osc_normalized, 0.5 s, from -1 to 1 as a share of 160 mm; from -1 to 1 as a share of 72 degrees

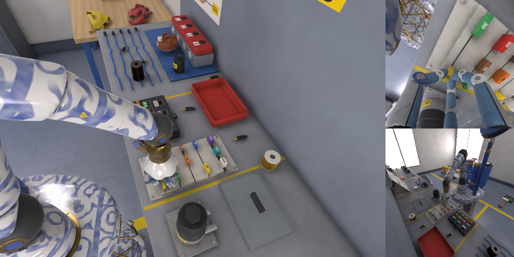R 369 124 43, 1 -1 -100, 97 24 1, 3, tips 0 -11 145, 5 7 143, -5 7 143. Camera 384 -188 677, 13 62 -77, 99 -14 5

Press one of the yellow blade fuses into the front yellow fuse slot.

[-0.006, 0.035, 0.181, 0.000, 0.000, 0.000, 0.26, 0.000, 0.029, -0.033, -0.023, -0.012, -0.044, 0.020, -0.014, -0.044]
